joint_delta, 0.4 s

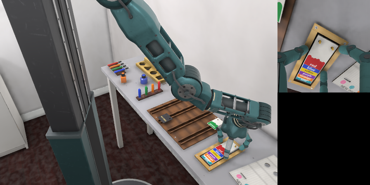R joints 6 27 45 32 -97 52, 468 16 19, 0 0 -100, 49 -87 0, 78, tips 0 -48 153, 40 23 152, -41 24 152. Torso joints 821. Base. Camera 151 -603 752, -5 81 -58, 100 2 -5

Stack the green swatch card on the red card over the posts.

R500497511501493504505t500498500i503502500m498502500 B500500500
